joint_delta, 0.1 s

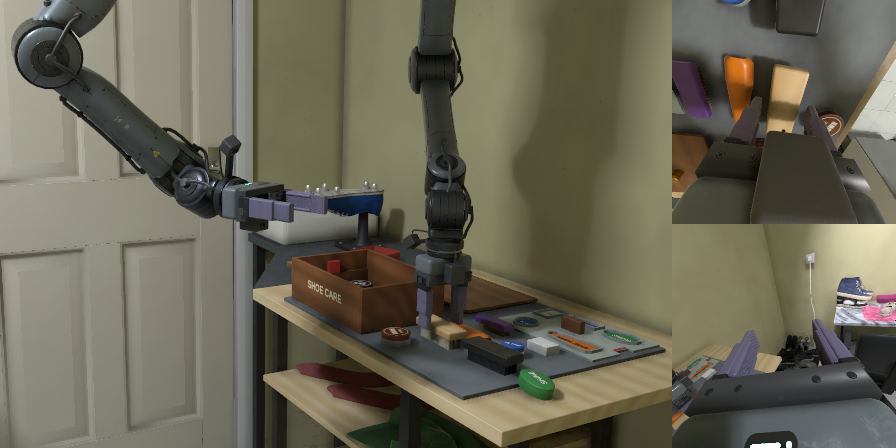R joints -17 40 -81 95 69 26 -151, 211 -130 302, 91 42 0, 42 -91 0, 76. L joints -33 19 -24 90 -4 -53 30, 122 213 52, 0 0 -100, -5 -100 0, 61. Torso joints 771. Base. Camera 1313 -727 528, -84 50 -20, 51 86 2

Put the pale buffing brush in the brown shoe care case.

L511495496474503514497500
